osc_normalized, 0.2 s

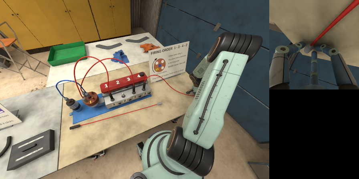R 236 -494 18, -28 -44 -85, 84 -54 0, 25, tips 0 -36 146, 11 6 146, -11 7 147. Base. Head -20 55. Camera 38 185 697, 54 -20 -82, -34 -94 0

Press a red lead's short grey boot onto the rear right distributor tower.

[0.002, -0.001, -0.007, 0.000, 0.000, 0.000, 0.60, 0.000, 0.000, 0.000, 0.023, 0.015, 0.012, 0.000, 0.000, 0.000, 0.000, 0.000, 0.000, 0.000, 0.000]
